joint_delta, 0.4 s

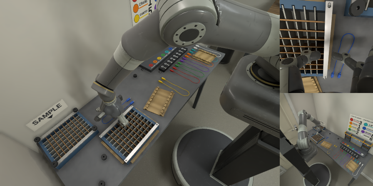R joints -52 61 -23 88 23 42 5, 553 353 854, 2 0 -100, 100 -6 2, 28, tips 0 -27 158, 30 125 157, 0 25 160, -30 125 157. Torso joints 884. Base. Camera 165 565 1556, 43 -47 -77, -79 -61 -7

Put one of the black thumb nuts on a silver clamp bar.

R492466488514479526501501t500500500i500499500m500500500r500500500 B500500500
